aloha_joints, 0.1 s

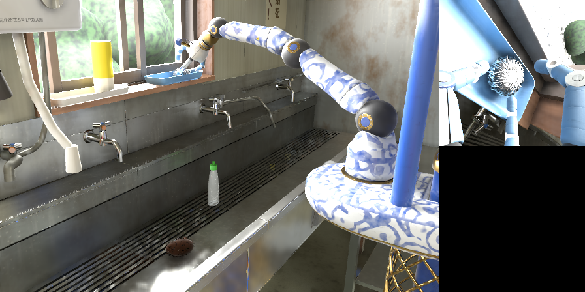R joints 19 57 41 31 136 -48 -107, 858 -113 507, 77 -12 -63, 19 -90 40, 72, tips 0 -44 146, 39 22 146, -38 22 146. Torso joints 489. Camera -205 1181 716, 54 -78 -31, -82 -57 0
[0.324, 0.990, 0.708, 0.548, 2.376, -0.834, -1.874, 0.51, 0.000, -0.044, 0.146, 0.039, 0.022, 0.146, -0.038, 0.022, 0.146, 0.489]

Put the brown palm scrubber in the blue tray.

[0.324, 0.990, 0.709, 0.548, 2.376, -0.834, -1.874, 0.51, 0.000, -0.045, 0.146, 0.039, 0.022, 0.146, -0.038, 0.022, 0.146, 0.489]
